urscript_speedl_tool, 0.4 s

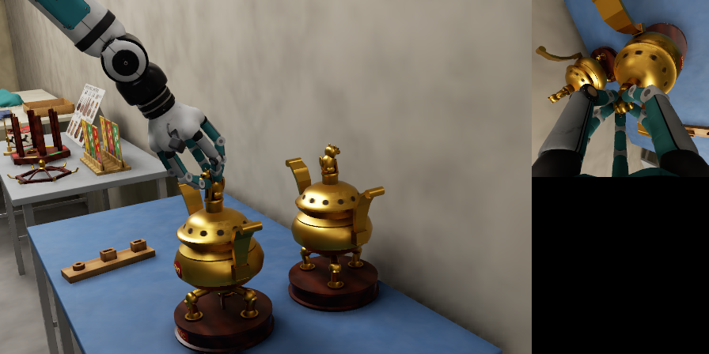R -117 280 992, 44 86 25, -69 14 71, 22, tips 0 -19 145, 17 -6 145, 11 16 145, -11 15 145, -16 -5 145. Base. Camera 587, -2 28 96, 100 6 0

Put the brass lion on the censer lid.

speedl(in_tool([-0.002, 0.000, -0.002, 0.00, 0.00, 0.00]), a=5)
rq_move(193)
set_thumb([0.000, -0.034, 0.004])
set_index([0.033, -0.010, 0.004])
set_middle([0.021, 0.030, 0.007])
set_ring([-0.021, 0.029, 0.006])
set_little([-0.032, -0.011, 0.004])
set_base([0.000, 0.000, 0.000])
